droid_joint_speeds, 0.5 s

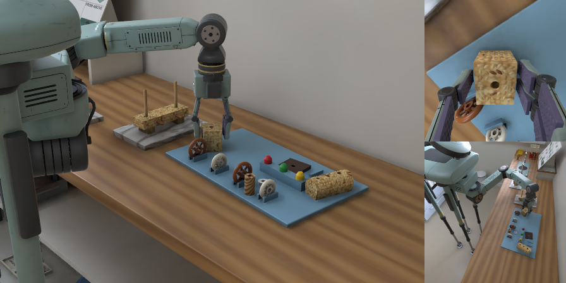R joints -69 102 79 110 75 96 -102, 667 98 57, 0 0 -100, 86 -51 0, 58. Torso joints 618. Base. Camera -169 -967 632, 56 72 -41, 79 -62 1

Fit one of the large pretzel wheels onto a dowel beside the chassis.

[0.00, 0.08, -0.09, -0.06, -0.10, 0.07, 0.02, 0.52, 0.000, 0.000, 0.000, 0.000]
